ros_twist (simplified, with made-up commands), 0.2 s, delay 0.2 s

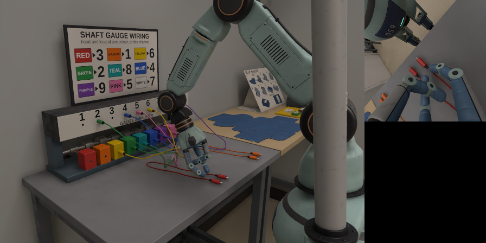R 301 39 894, -49 -12 -86, 84 20 -50, 26, tips 0 28 102, 15 9 146, -15 9 146. Base. Camera -174 737 1295, 62 -74 -27, -77 -64 1

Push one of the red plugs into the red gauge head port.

twist: {linear: {x: -0.014, y: -0.016, z: -0.022}, angular: {x: 0.00, y: 0.00, z: -0.19}}
gripper: {position: 0.026}
thumb: {thumb_x: 0.000, thumb_y: 0.000, thumb_z: 0.000}
index: {index_x: 0.000, index_y: 0.000, index_z: 0.000}
middle: {middle_x: 0.000, middle_y: 0.000, middle_z: 0.000}
cmd_vel: {linear: {x: 0.000, y: 0.000}, angular: {z: 0.00}}
